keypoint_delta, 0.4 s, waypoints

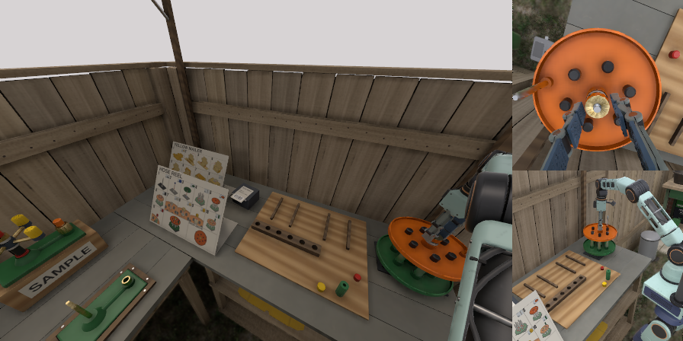R 620 514 357, 0 100 0, -99 0 -14, 45. Base. Camera 727, 0 57 82, 100 0 0

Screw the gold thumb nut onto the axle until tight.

R500500499467500548531500453 B500500500
